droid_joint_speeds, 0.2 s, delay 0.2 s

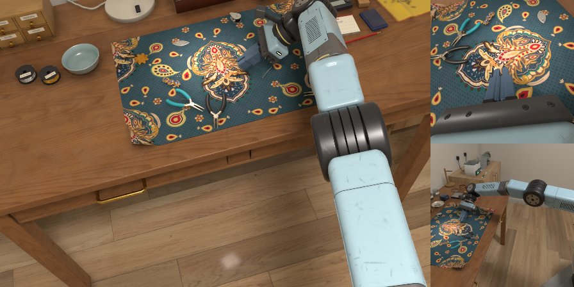R joints 55 83 -15 25 65 83 71, 790 -701 29, 63 42 -65, 57 -82 3, 4. Camera 383 13 873, 34 -45 -83, -86 -50 -8

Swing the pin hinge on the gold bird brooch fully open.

[-0.01, 0.02, 0.01, -0.02, 0.00, -0.02, 0.01, 0.93]
